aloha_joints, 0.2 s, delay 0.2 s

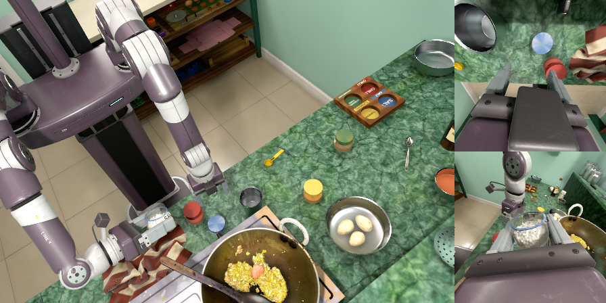R joints 2 60 42 35 -107 -85 -163, 536 3 287, -11 96 -27, 88 22 43, 65. L joints -4 51 32 80 0 15 -5, 459 161 116, 1 0 -100, -16 -99 0, 76. Torso joints 905. Base. Camera 1008 33 1050, -56 22 -80, 55 82 -16
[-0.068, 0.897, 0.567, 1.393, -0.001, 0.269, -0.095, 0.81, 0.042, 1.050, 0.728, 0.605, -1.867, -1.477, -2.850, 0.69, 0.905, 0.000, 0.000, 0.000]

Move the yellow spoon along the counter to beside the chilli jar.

[0.200, 0.868, 0.627, 1.466, 0.013, 0.170, -0.842, 0.38, 0.042, 1.050, 0.727, 0.604, -1.867, -1.475, -2.849, 0.59, 0.905, 0.000, 0.000, 0.000]
